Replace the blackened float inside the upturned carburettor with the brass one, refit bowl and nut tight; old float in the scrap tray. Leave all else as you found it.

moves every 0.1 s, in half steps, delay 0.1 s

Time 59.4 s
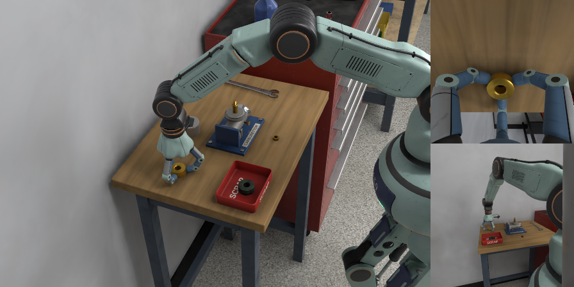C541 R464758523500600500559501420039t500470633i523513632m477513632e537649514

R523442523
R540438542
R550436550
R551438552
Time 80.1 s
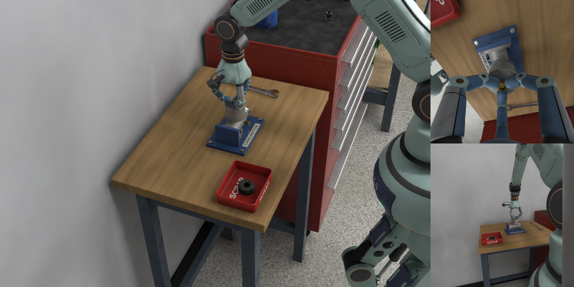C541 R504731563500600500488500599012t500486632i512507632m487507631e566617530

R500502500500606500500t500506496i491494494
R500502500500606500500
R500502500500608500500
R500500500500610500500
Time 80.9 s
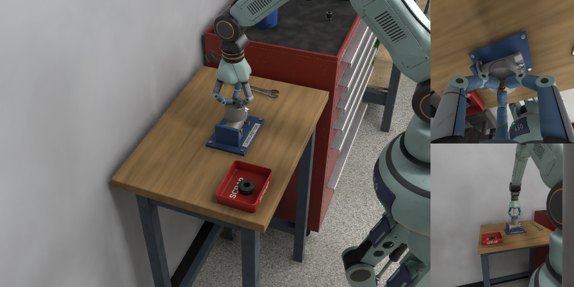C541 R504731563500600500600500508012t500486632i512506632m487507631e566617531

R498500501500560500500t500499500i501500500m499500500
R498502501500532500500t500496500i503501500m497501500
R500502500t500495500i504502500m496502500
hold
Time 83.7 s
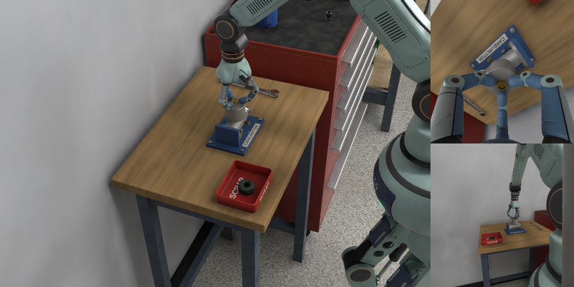C541 R504731563500600500401500486025t500480633i518510632m482510632e566617531

R500500500500394500500
R500500500500396500500
R500498500500396500500
R500498500500394500500
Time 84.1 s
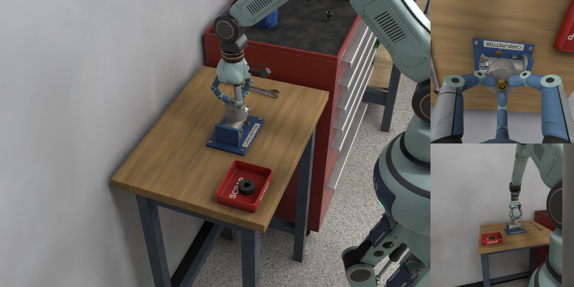C541 R504731563500600500441500419025t500480633i518510632m482510632e566617531

R500500500500396500500
R500500500500398500500t500505500i496498500m504498500
R500500500500418500500
R500500500500444500500t500505500i496498500
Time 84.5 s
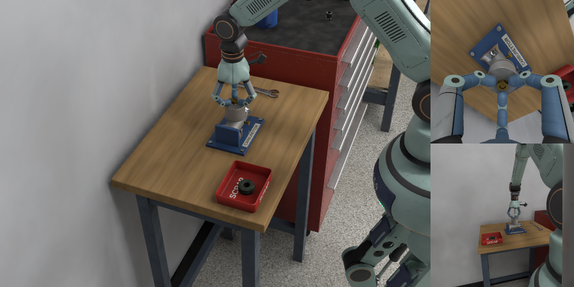C541 R504731563500600500512500401021t500482633i516509632m484509632e565617531

R500500500500472500500t500504500i496498500m504498500
R500500500500498500500t500504500i496497500m504498500
R500500500500518500500t500499500i501500500m504498500
R500500500500534500500t500501498i497498498m502498498
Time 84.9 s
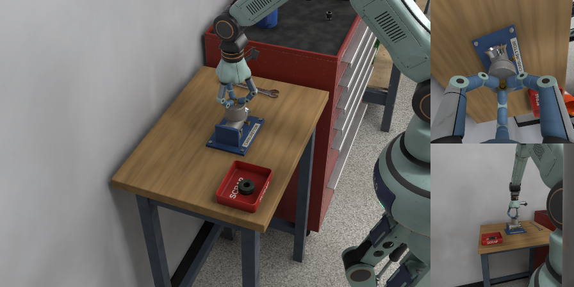C541 R504731563500600500527500404014t500486633i513508633m487508633e565617531

R500502500500552500500t500505496i493496495m506496495
R500502500500570500500t500506496i491496494
R500500500500586500500
R500500500500598500500t500506496i492496494m506495495
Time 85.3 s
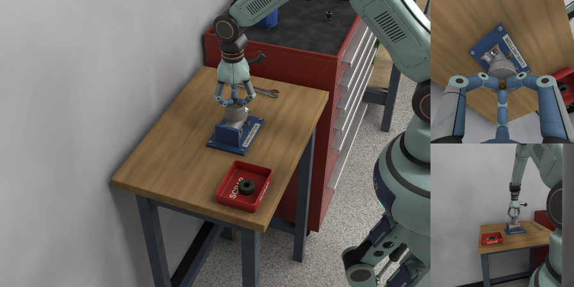C541 R504731563500600500484500401013t500486632i513507632m488507632e565617531

R498500501500604500500t500507496i491495494m508495494
R498500501502604499500i490494493m509494493
R500500500502602499500
R499500498500604500500
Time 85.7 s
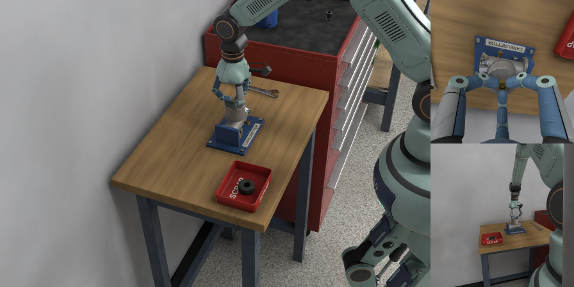C541 R504731563500600500420500440012t500486632i513507632m488507632e565617531

R498500501500606500500
R498500501500606500500
R498498501500604500500
R498498501500604500500
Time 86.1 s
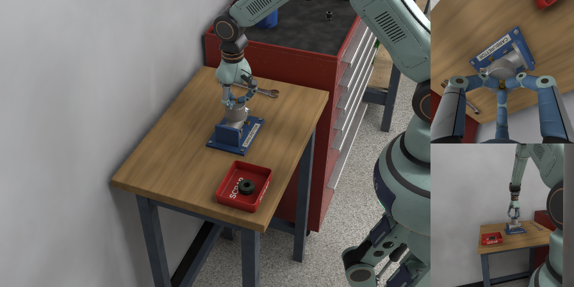C541 R504731563500600500401500515012t500486632i512507632m488506632e565617531

R498500501500604500500
R499500498500604500500
R500500500502604499500
R498500501502604499500
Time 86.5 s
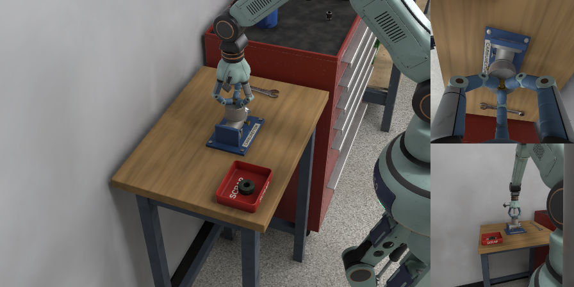C541 R504731563500600500440500580012t500486632i512507632m488506632e565617531

R497500499500604500500
R498500501500602500500
R498500501500604500500t500508495i492494494
R497500499502604499500
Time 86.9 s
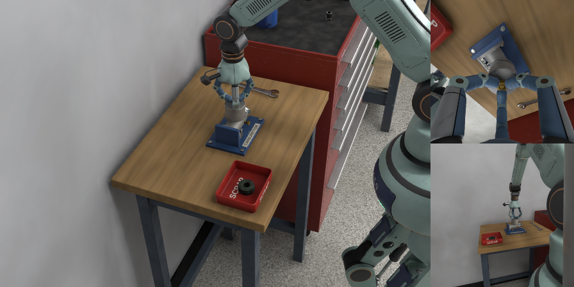C541 R504731563500600500513500599012t500486632i512507632m487506632e565617531

R498500501502604499500
R498500501501602502500
R498500501501604502500
R498500501500604500500
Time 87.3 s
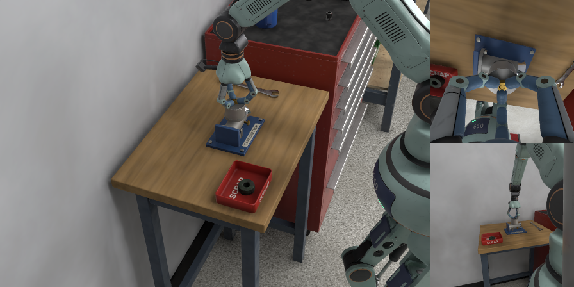C541 R504731563500600500579500561012t500486632i512507632m487507632e565617531

R498500501500606500500
R498500501502600499500t500505497i494495496m508496495
R498500501502582499500t500502499i498498499m503498499
R498500501500556500500t500499500i501500500m499500500
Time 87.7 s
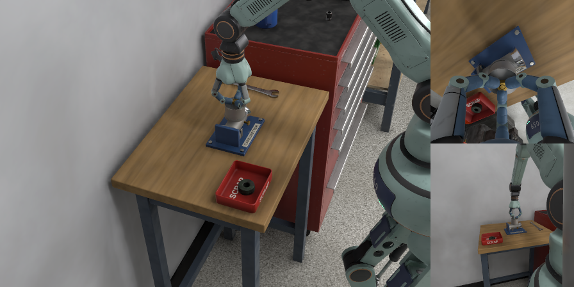C541 R504732563500600500600500490012t500486632i512508632m488507632e565617531

R498500501500530500500t500496500i502501500m497501500
R500500500500510500500t500495500i504502500m495502500
hold
R500500500m498501500
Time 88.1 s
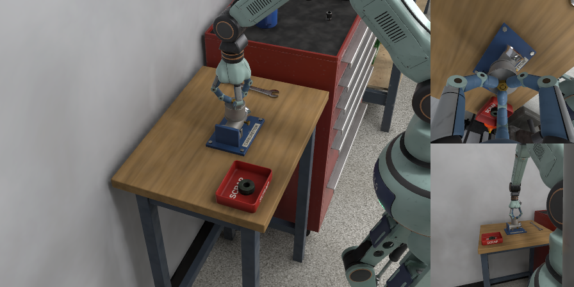C541 R504731563500600500596500471020t500482632i515509632m484509632e565617531

R500500500500498500500t500498500
R500500500500488500500
R500500500500472500500i501500500
R500500500499452498500
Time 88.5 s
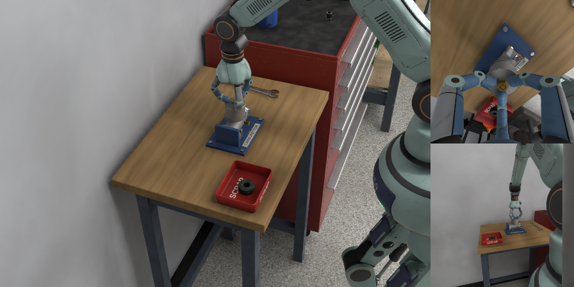C541 R504731563500600500597500477024t500480632i517510633m483510632e565617531

R500500500499432498500m499501500
R500500500498414501500
R500500500498402501500
R500500500500396500500
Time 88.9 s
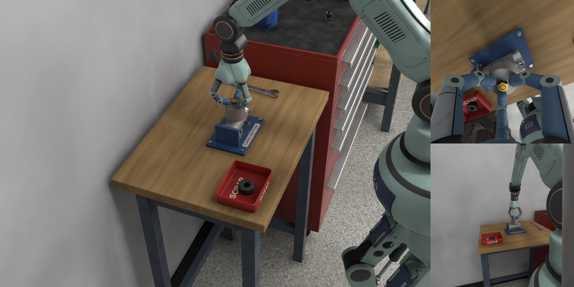C541 R504731563500600500595500532025t500480632i518510633m482510632e565617531

R500500500500394500500
R500500500498394501500
R500500500498394501500
R500500500500396500500
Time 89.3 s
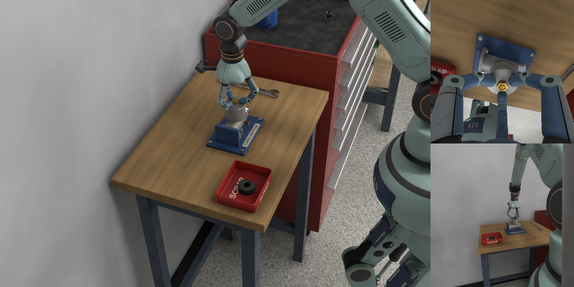C541 R504731563500600500544500590025t500480632i518510633m482510632e565617531

R500500500500394500500
R500500500498394501500
R500500500498394501500
R500500500500396500500
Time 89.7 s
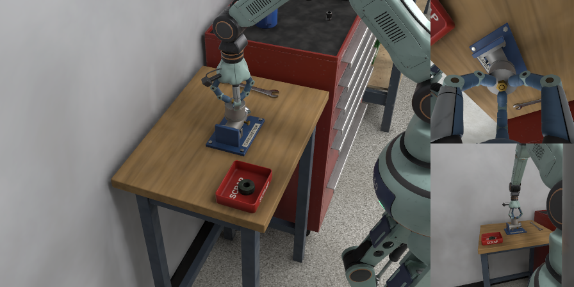C541 R504731563500600500467500594025t500480632i518510633m482510632e565617531

R500500500500394500500
R500500500500392500500
R500500500500394500500
R500500500500394500500
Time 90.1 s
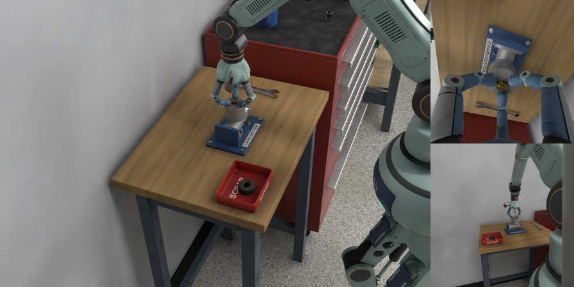C541 R504731563500600500409500542025t500480632i518510633m482510632e565617531

R500500500498396501500
R500500500498394501500
R500500500500394500500
R500500500500396500500
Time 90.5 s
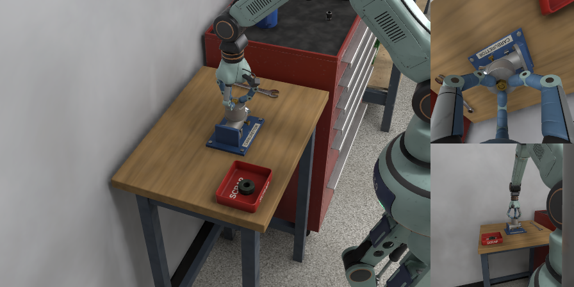C541 R504731563500600500406500466025t500480632i518510633m482510632e565617531

R500500500500394500500
R500500500500394500500
R500500500500396500500
R500500500500394500500
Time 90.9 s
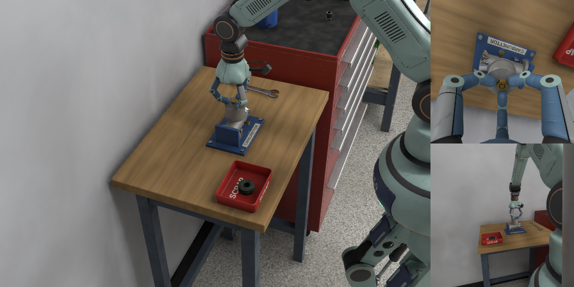C541 R504731563500600500458500409025t500480632i518510633m482510632e565617531

R500500500500398500500t500505500i495498500m504498500
R500500500500418500500
R500500500500442500500i495498500m504498500
R500500500500472500500t500504500i498499500m504498500
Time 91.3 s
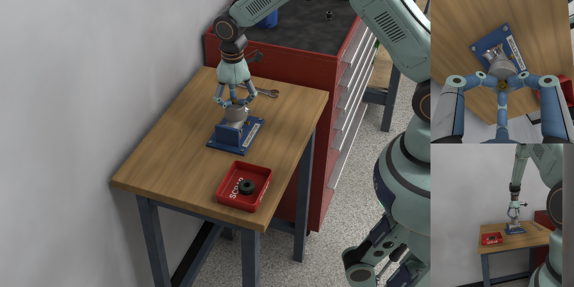C541 R504731563500600500524500403018t500484632i514509633m485509632e565617531

R500500500500498500500i500500499m504498500
R500500500500518500500t500499500m504497500
R500500500500534500500t500500499i498498498m501499499
R500500500500554500500t500504497i493495496m504497496
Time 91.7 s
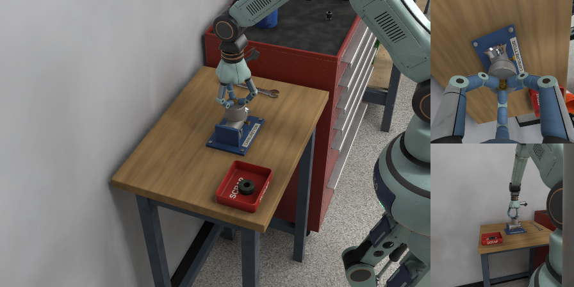C541 R504731563500600500522500402015t500485633i514509633m488507633e565617531

R500500500500570500500t500507496i491494494m506496494
R500500500500586500500i491495495m507495495
R500500500500596500500t500507496i491495494m507495494
R500500500500604500500i490494494m509495494
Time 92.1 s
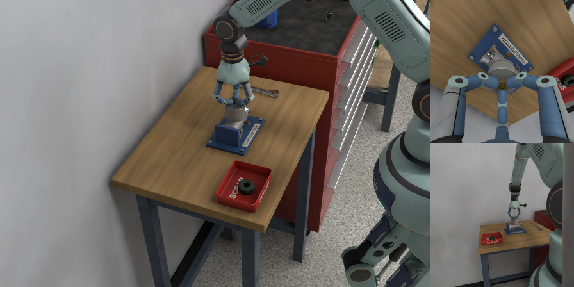C541 R504732563500600500467500406013t500486632i513507632m488507632e565617531

R498500501500604500500t500508495m509495493
R498500501502604499500
R500500500502606499500
R500500500500602500500
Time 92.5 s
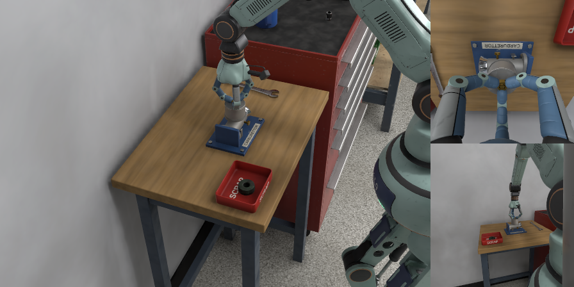C541 R504732563500600500410500457012t500486632i512507632m488506632e565617531

R500500500500604500500
R500500500500606500500
R498500501500606500500
R498500501500606500500
